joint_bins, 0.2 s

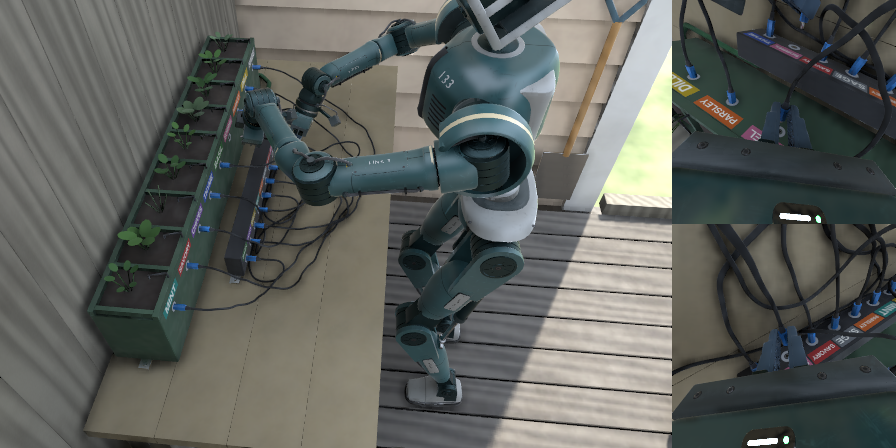R joints 40 44 -58 100 -119 59 -133, 491 -141 855, 30 42 -86, -2 90 43, 12. L joints 78 7 -88 67 -107 55 -112, 586 -88 954, 32 -41 -85, -2 90 -44, 12. Torso joints 448. Base. Camera 213 1029 1961, 9 -64 -76, -99 -12 -1

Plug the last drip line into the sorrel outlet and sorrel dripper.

129 127 128 126 129 128 127 0 128 127 128 127 129 128 127 0 128 128 128 128
